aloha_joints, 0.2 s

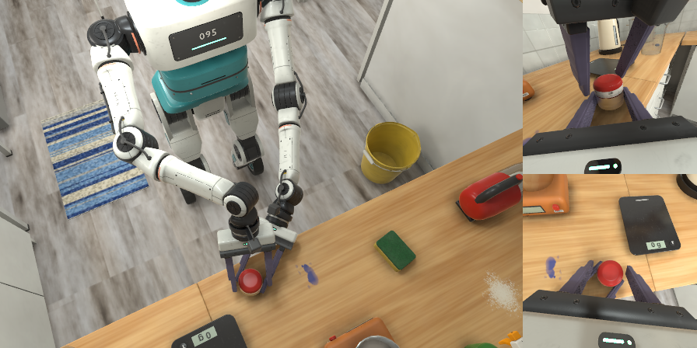R joints 80 11 -70 51 -136 79 55, 734 -152 60, 51 -15 -85, -28 -96 0, 78. L joints 52 -10 -33 37 -103 26 -60, 726 -151 19, 61 -74 -27, -77 -64 0, 61. Torso joints 368. Camera 906 -221 1047, -40 20 -90, 44 90 1
[0.913, -0.183, -0.572, 0.650, -1.803, 0.452, -1.055, 0.47, 1.395, 0.183, -1.219, 0.893, -2.365, 1.374, 0.956, 0.61, 0.368]

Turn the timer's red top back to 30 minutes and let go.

[0.914, -0.182, -0.574, 0.652, -1.808, 0.452, -1.047, 0.40, 1.364, 0.282, -1.173, 0.988, -2.267, 1.290, 0.662, 0.61, 0.367]
